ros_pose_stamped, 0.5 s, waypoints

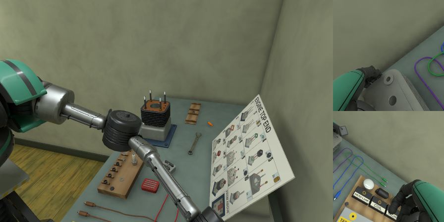R 506 -129 276, -1 -1 -100, 98 17 -1, 10, tips 18 29 106, 18 65 108, 7 43 74, -10 40 66, -22 39 59. L 710 205 47, 0 0 -100, -97 -26 0, 96, tips 17 12 122, 20 -117 116, 4 -116 119, -13 -116 116, -28 -108 99. Base. Camera 645 5 582, -45 75 -49, 86 51 -1
right_pose: {position: {x: 0.5059, y: -0.1289, z: 0.2757}, orientation: {x: 0.643, y: 0.766, z: -0.007, w: 0.000}}
right_gripper: {position: 0.0095}
right_thumb: {thumb_x: 0.0176, thumb_y: 0.0293, thumb_z: 0.1064}
right_index: {index_x: 0.0177, index_y: 0.0647, index_z: 0.1075}
right_middle: {middle_x: 0.0066, middle_y: 0.0430, middle_z: 0.0740}
right_ring: {ring_x: -0.0100, ring_y: 0.0401, ring_z: 0.0661}
right_little: {little_x: -0.0215, little_y: 0.0387, little_z: 0.0595}
left_pose: {position: {x: 0.7103, y: 0.2050, z: 0.0471}, orientation: {x: -0.792, y: 0.610, z: 0.001, w: 0.001}}
left_gripper: {position: 0.0960}
left_thumb: {thumb_x: 0.0175, thumb_y: 0.0120, thumb_z: 0.1219}
left_index: {index_x: 0.0203, index_y: -0.1174, index_z: 0.1156}
left_middle: {middle_x: 0.0039, middle_y: -0.1164, middle_z: 0.1194}
left_ring: {ring_x: -0.0127, ring_y: -0.1162, ring_z: 0.1158}
left_little: {little_x: -0.0278, little_y: -0.1084, little_z: 0.0995}
base: {forward: 0.0000, left: 0.0000, turn_left: 0.000}

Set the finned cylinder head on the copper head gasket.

right_pose: {position: {x: 0.5036, y: -0.1297, z: 0.2760}, orientation: {x: 0.643, y: 0.766, z: -0.006, w: 0.001}}
right_gripper: {position: 0.0092}
right_thumb: {thumb_x: 0.0176, thumb_y: 0.0292, thumb_z: 0.1064}
right_index: {index_x: 0.0177, index_y: 0.0645, index_z: 0.1075}
right_middle: {middle_x: 0.0065, middle_y: 0.0431, middle_z: 0.0741}
right_ring: {ring_x: -0.0101, ring_y: 0.0402, ring_z: 0.0661}
right_little: {little_x: -0.0211, little_y: 0.0392, little_z: 0.0591}
left_pose: {position: {x: 0.7094, y: 0.2036, z: 0.0757}, orientation: {x: -0.791, y: 0.611, z: 0.000, w: 0.004}}
left_thumb: {thumb_x: 0.0135, thumb_y: -0.0400, thumb_z: 0.1199}
left_index: {index_x: 0.0206, index_y: -0.0912, index_z: 0.1221}
left_middle: {middle_x: 0.0049, middle_y: -0.0934, middle_z: 0.1224}
left_ring: {ring_x: -0.0124, ring_y: -0.1070, ring_z: 0.1190}
left_little: {little_x: -0.0286, little_y: -0.1109, little_z: 0.0970}
base: {forward: -0.0001, left: -0.0001, turn_left: 0.000}
